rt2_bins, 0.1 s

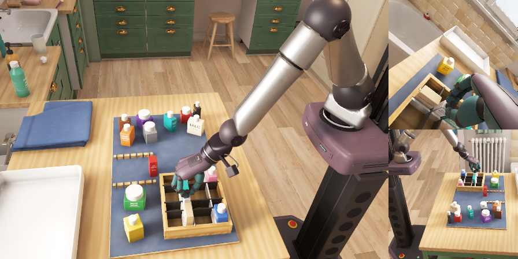R 574 118 119, 2 -2 -100, 100 4 2, 8, tips 15 35 124, 24 56 125, 6 60 125, -10 43 56, -22 42 51. Base. Camera 707 745 872, -17 -76 -63, -98 17 6

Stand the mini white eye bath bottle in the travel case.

0 128 128 126 128 128 128 255 128 128 128 128 128 128 128 128 128 128 128 128 128 128 128 128 128 128
